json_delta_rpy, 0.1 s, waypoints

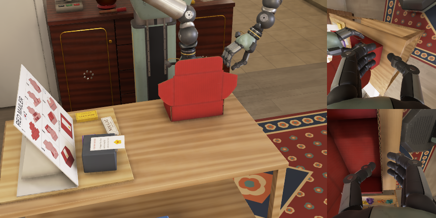R 498 9 71, 1 1 -100, -100 1 -1, 27, tips 0 -23 145, 23 22 146, 0 21 147, -23 21 147. L 458 211 133, 5 -64 -77, -7 76 -64, 27, tips 0 23 145, 23 -21 147, 0 -21 146, -23 -21 146. Base. Camera 2059 -471 934, -84 20 -51, 24 97 -2

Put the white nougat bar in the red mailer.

{"right": {"position": {"x": -1.0, "y": 0.2, "z": 34.5}, "rotation": {"roll": -0.1, "pitch": 0.2, "yaw": -0.2}, "grip": 0.22, "thumb": {"thumb_x": 0.0, "thumb_y": -0.6, "thumb_z": -0.5}, "index": {"index_x": 0.0, "index_y": 1.0, "index_z": -0.1}, "middle": {"middle_x": 0.0, "middle_y": 0.1, "middle_z": 0.3}, "ring": {"ring_x": 0.0, "ring_y": 0.1, "ring_z": -0.1}}, "left": {"position": {"x": 0.3, "y": 0.3, "z": -0.2}, "rotation": {"roll": -0.3, "pitch": -0.1, "yaw": -0.2}, "thumb": {"thumb_x": 0.0, "thumb_y": -0.2, "thumb_z": 0.1}, "index": {"index_x": 0.0, "index_y": 0.3, "index_z": 0.1}, "middle": {"middle_x": 0.0, "middle_y": 0.3, "middle_z": 0.1}, "ring": {"ring_x": 0.0, "ring_y": -0.4, "ring_z": 0.1}}, "base": {"forward": -0.1, "left": 0.3, "turn_left": 0.1}}
